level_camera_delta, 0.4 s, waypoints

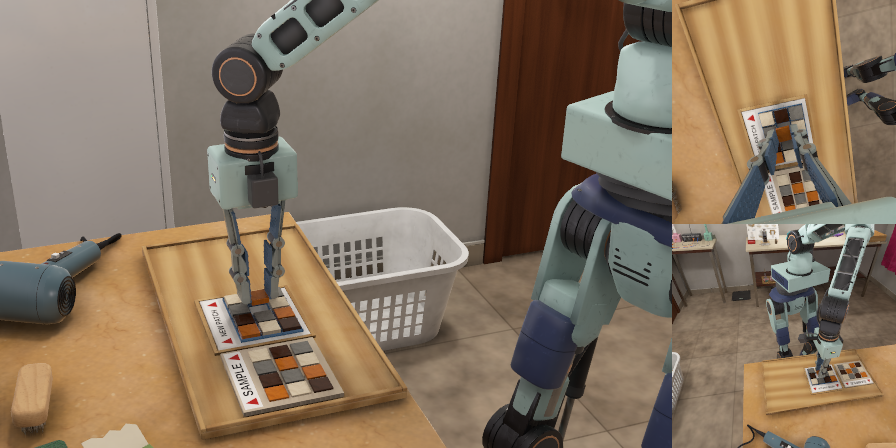R -98 595 1035, 0 100 0, 93 0 36, 23. Base. Camera 653, 0 44 90, 100 0 0

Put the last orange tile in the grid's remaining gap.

R501501502500505500497 B500500500
